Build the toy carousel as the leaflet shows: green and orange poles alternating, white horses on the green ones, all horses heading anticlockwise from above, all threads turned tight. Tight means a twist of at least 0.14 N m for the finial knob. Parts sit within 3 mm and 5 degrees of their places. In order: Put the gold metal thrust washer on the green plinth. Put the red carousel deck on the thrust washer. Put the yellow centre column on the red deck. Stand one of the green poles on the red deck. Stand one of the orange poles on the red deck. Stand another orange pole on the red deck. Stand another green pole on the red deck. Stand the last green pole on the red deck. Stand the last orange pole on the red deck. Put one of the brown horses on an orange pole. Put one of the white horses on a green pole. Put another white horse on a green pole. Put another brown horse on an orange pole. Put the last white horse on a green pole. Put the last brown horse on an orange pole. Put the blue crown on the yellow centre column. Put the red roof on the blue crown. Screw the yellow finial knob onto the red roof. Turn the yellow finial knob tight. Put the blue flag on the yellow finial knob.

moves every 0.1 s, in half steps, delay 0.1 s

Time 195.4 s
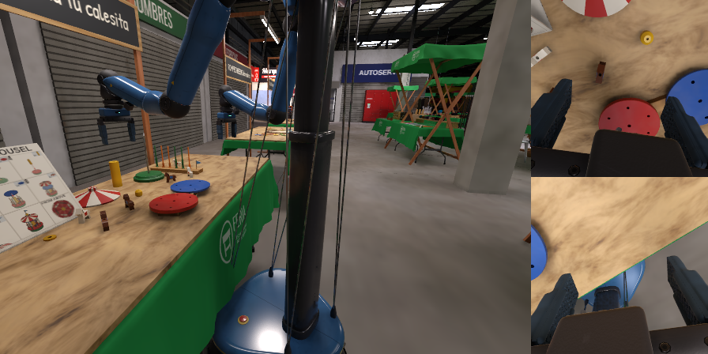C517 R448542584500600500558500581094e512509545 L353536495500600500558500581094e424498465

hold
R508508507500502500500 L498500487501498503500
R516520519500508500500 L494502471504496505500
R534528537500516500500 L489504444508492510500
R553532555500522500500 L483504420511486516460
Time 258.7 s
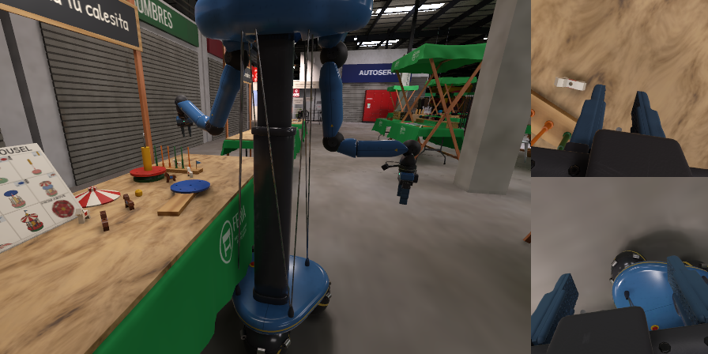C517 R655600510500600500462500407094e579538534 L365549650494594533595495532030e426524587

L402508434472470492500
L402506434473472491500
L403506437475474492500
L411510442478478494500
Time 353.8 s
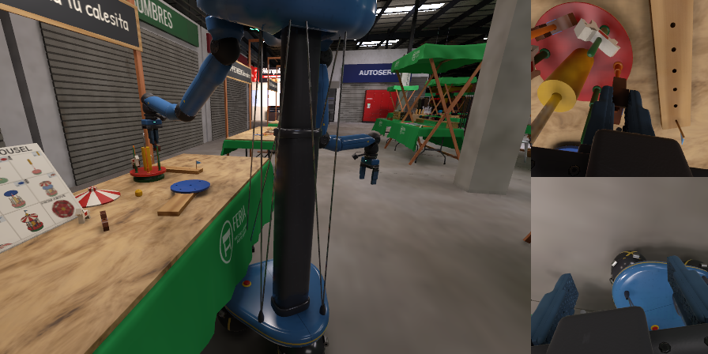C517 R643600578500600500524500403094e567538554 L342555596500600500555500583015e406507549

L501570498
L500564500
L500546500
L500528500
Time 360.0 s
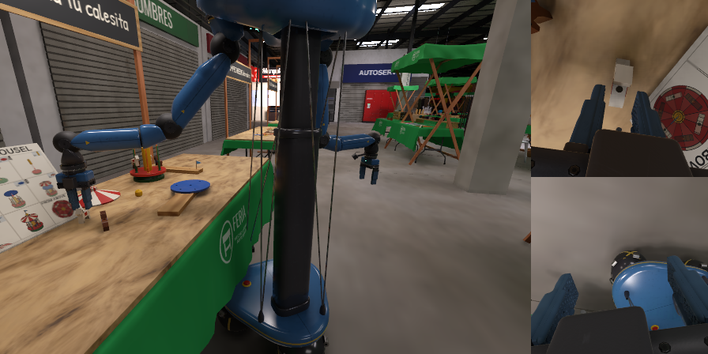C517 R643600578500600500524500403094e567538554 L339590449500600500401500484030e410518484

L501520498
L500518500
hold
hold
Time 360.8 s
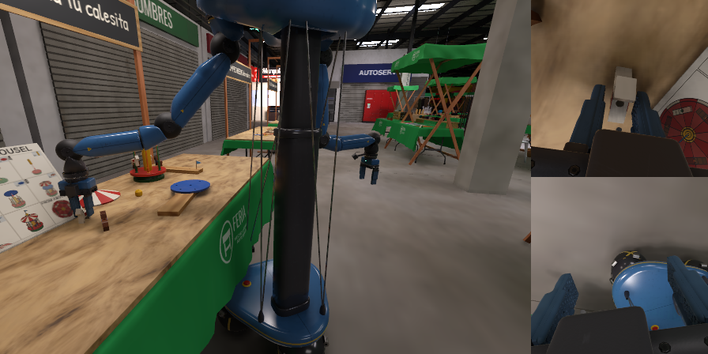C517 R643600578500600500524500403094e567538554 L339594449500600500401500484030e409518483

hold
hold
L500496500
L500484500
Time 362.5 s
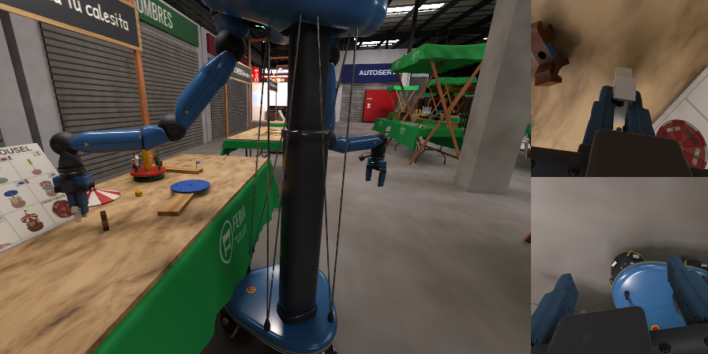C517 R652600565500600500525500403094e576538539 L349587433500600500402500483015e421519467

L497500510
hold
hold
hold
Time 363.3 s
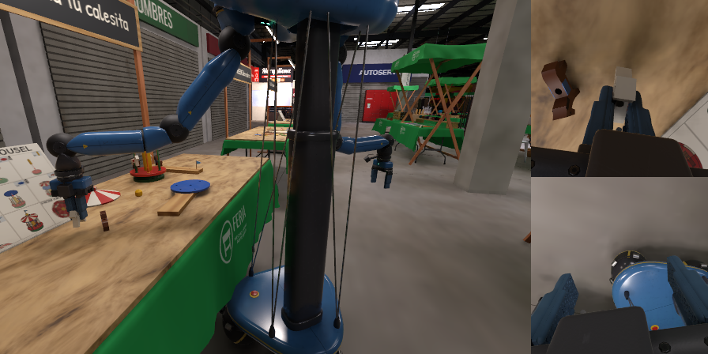C517 R653600562500600500525500403094e577538537 L351587429500600500402500482015e422519465

hold
hold
L500494519
L499488541500504500500
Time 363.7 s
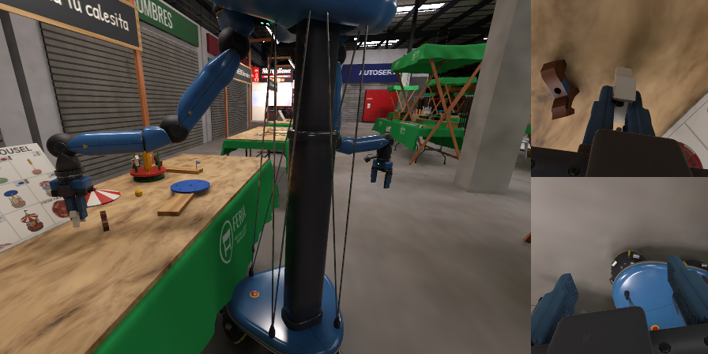C517 R653600562500600500525500403094e577538537 L350587430500600499402500482015e422519466

L497484571500524500500
L496480596500548500500
L495476609500566500500
L496474612501576498500
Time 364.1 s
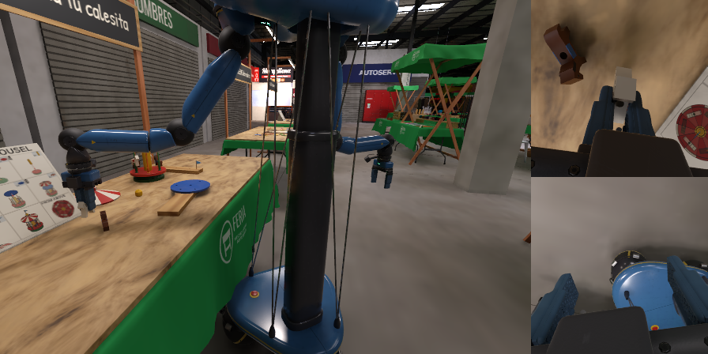C517 R653600562500600500525500403094e577538537 L350583447499600499400500508015e426524475

L497476610501582498500
L497476606501582498500
L498476604501582498500
L496476603503584499500
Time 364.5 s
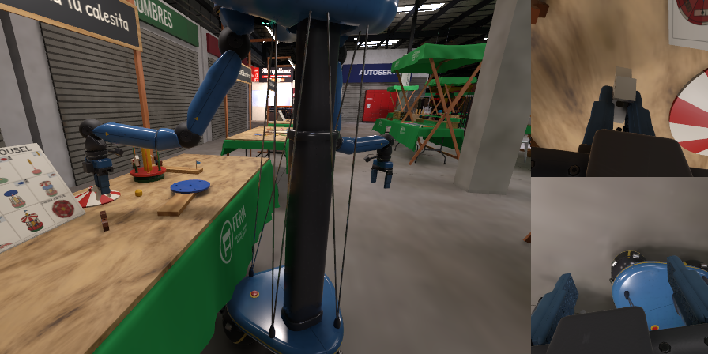C517 R653600562500600500525500403094e577538537 L349578468500600499419500558015e427526482

L497476601501584498500
L500476600500584500500
L501476599502584501500
L502476597501582498500
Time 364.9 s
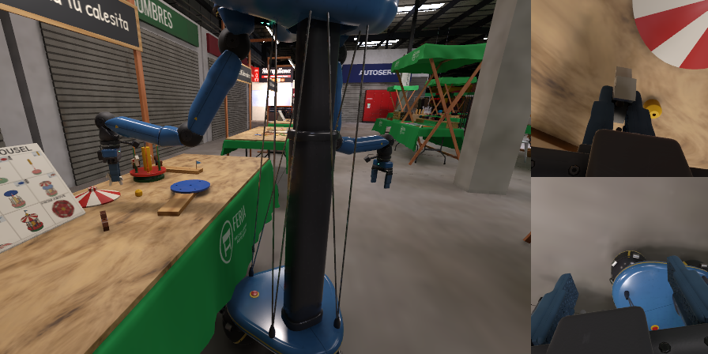C517 R653600562500600500525500403094e577538537 L348572494500600499478501598015e427526492

L502474597501582498500
L504474598500584500500
L507474600500584500500
L509474601501584498500
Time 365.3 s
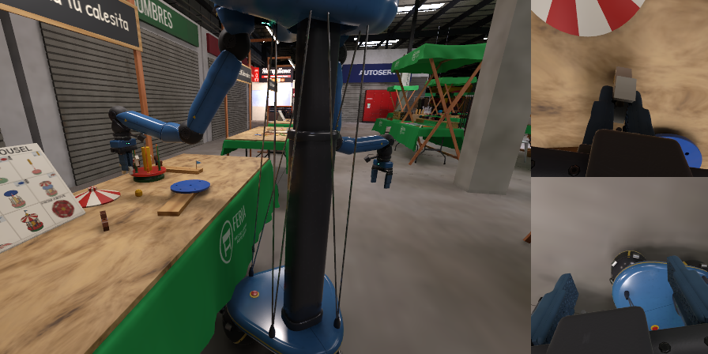C517 R653600562500600500525500403094e577538537 L348567516500600499542501591015e425524501

L511472602501582498500
L513470606502582501500
L518466606502580501500
L523466605501576498500
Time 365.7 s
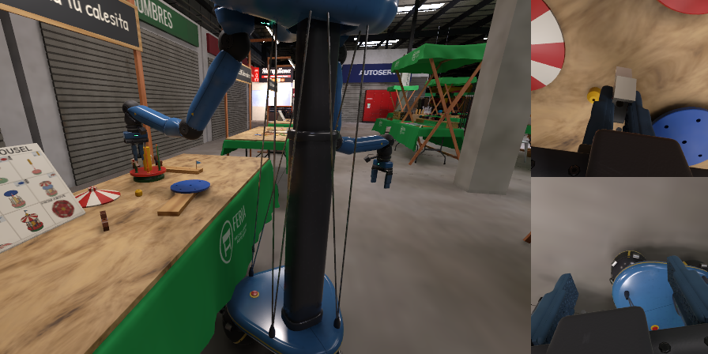C517 R653600562500600500525500403094e577538537 L351561539500600500588500548015e423520511

L526466604501570498500
L529466604500562500500
L527466598500542500500
L521470590502520501500
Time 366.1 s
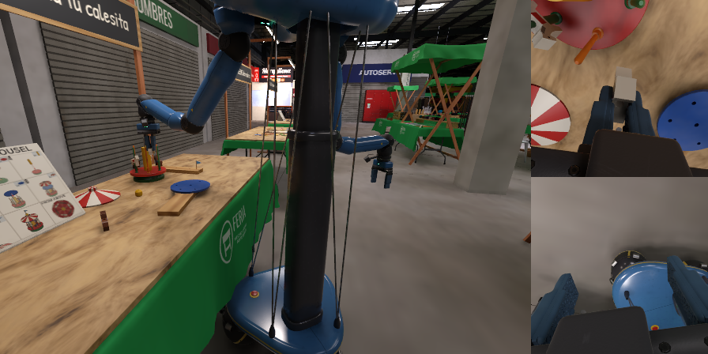C517 R653600562500600500525500403094e577538537 L356553562500600499600500500015e421515523

L504480570502508501500
L486490550
L472500530
L467506515
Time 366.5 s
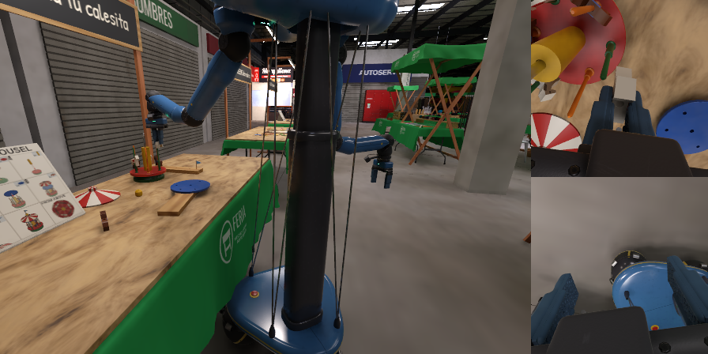C517 R653600562500600500525500403094e577538537 L356550577500600499600500494015e418508531

L479504504
L493500500
L500500500500500500500
hold
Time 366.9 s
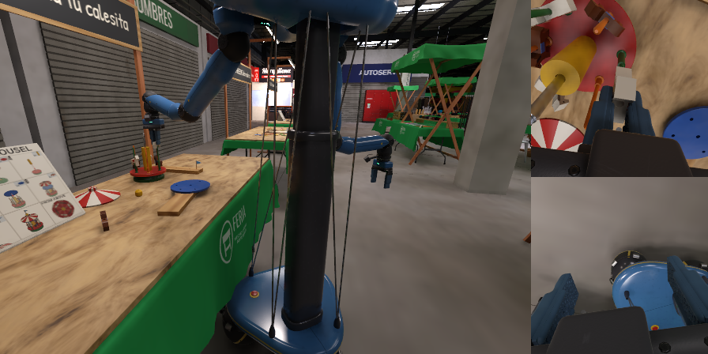C517 R653600562500600500525500403094e577538537 L352551578500600500600500494015e416505531

hold
L501504498
L503510495502498501500
L502516497
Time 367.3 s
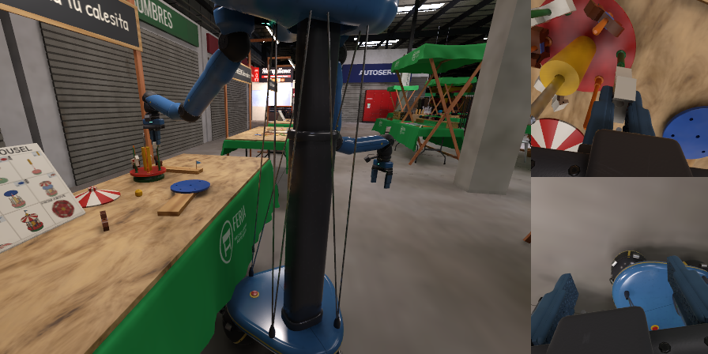C517 R653600562500600500525500403094e577538537 L352551578500600500600500494015e416506531

L501522498
L501540498
L500556500
L500566500
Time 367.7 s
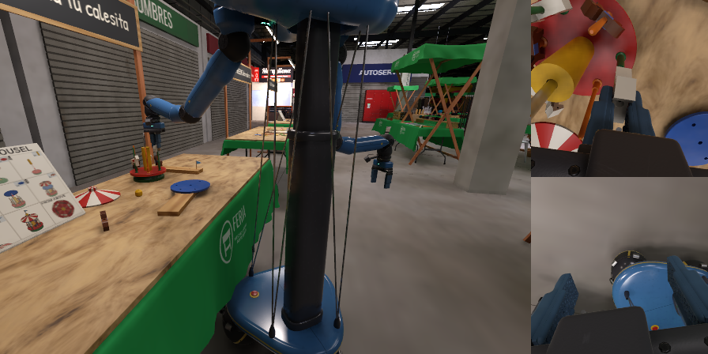C517 R653600562500600500525500403094e577538537 L353559577500600500600500495015e417508530

L500564500
L500550500
L500530500
L500512500
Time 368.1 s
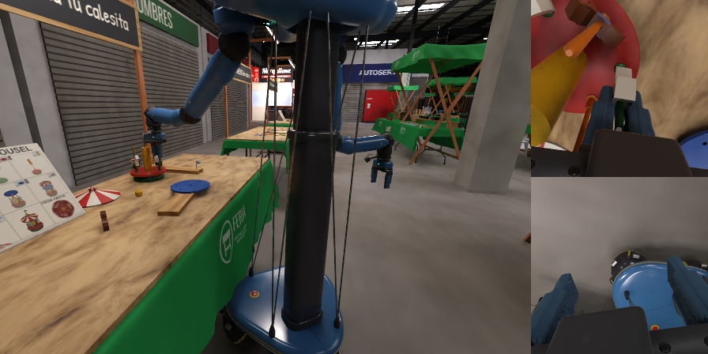C517 R653600562500600500525500403094e577538537 L353571577500600500600500495015e417508530

hold
L501500498
hold
L500500500
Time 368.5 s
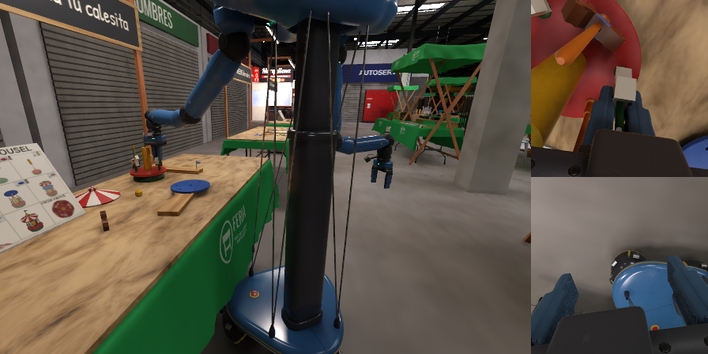C517 R653600562500600500525500403094e577538537 L353572577499600500600501495015e417508530

hold
L500500500500500500510
L500500500500500500508
hold
hold
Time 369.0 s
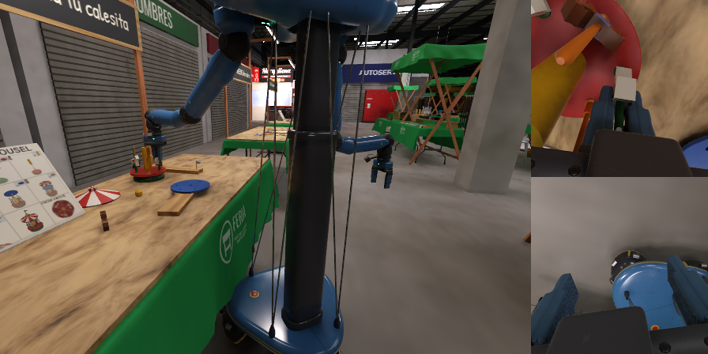C517 R653600562500600500525500403094e577538537 L353572577500600500600501495015e417508530

hold
hold
L500488500
L500470500
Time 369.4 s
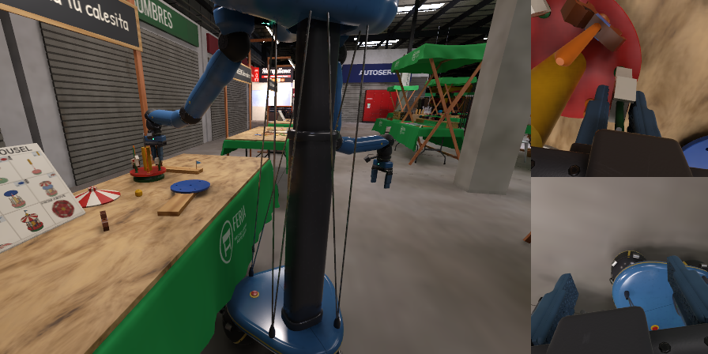C517 R653600562500600500525500403094e577538537 L353572577500600500600500495023e417508530

L500448500
L501430498
L501424498
L500432500
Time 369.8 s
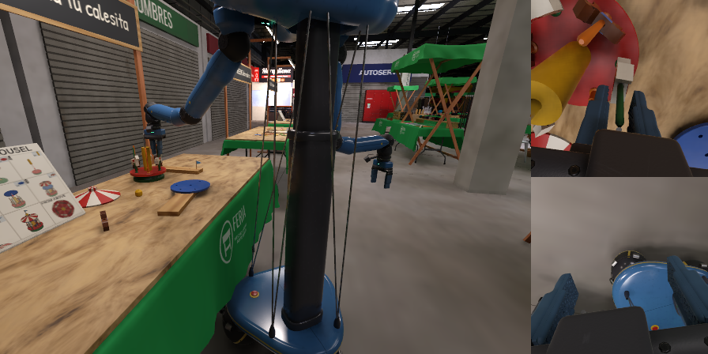C517 R653600562500600500525500403094e577538537 L353562577499600501600501495023e418508530

L498446492
L495464478
L488480453499496497500
L483494424501490498500
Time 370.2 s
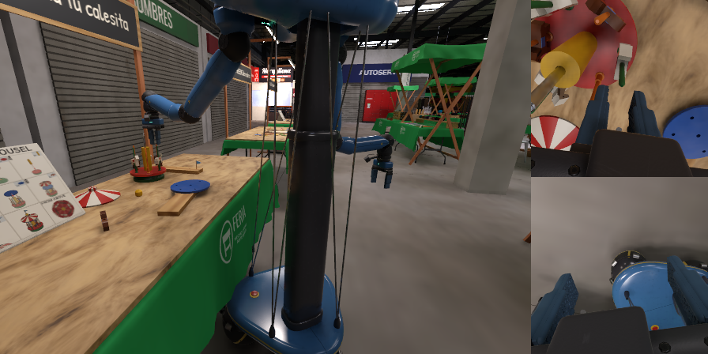C517 R653600562500600500525500403094e577538537 L352549574499600501600501495023e416508528

L480504406500488500500
L479512396498488499500
L480516394500486500506
L481518395500484500500
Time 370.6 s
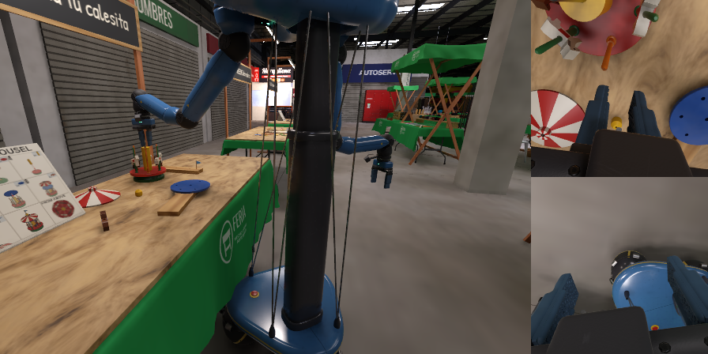C517 R653600562500600500525500403094e577538537 L347550552500600501600500505023e417514516

L483520396498484499500
L485520397498484499500
L486520396499482502500
L490520393499482502500
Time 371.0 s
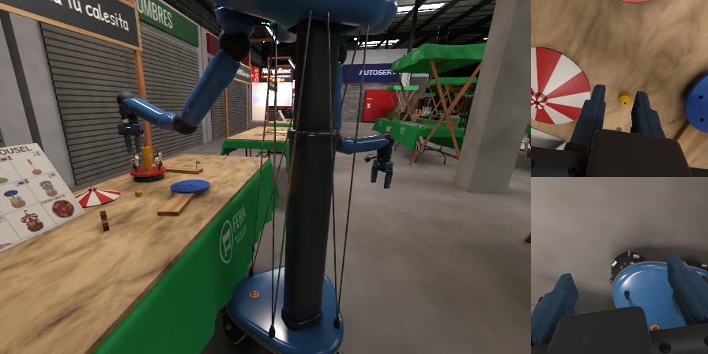C517 R653600562500600500525500403094e577538537 L344555530500600501599500517029e418519505

L496520395498482499500
L500518395498480499500
L505518395500480500500
L509518396500480500500
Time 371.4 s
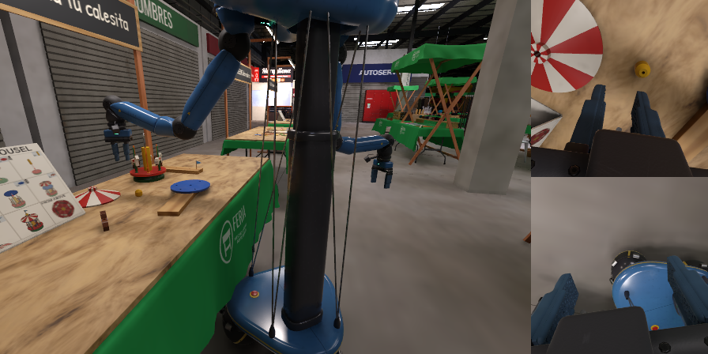C517 R653600562500600500525500403094e577538537 L344559506500600500595500532029e421522495

L515518394498480499500
L521516396498480499500
L527518397500482500500
L530520399499482502500
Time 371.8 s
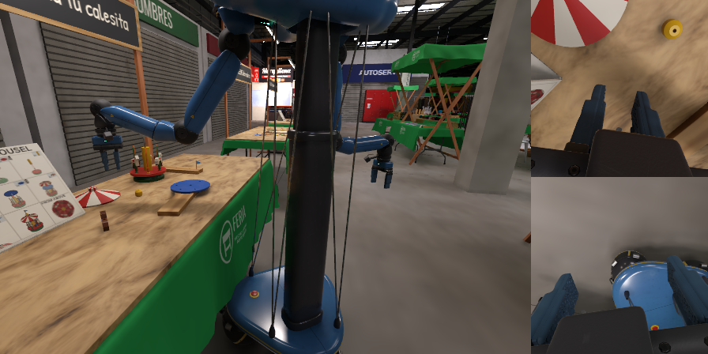C517 R653600562500600500525500403094e577538537 L348563483500600501589499546029e426525486

L532524400497482501500
L533526403498484499500
L534530404500486500500
L533534406500490500500
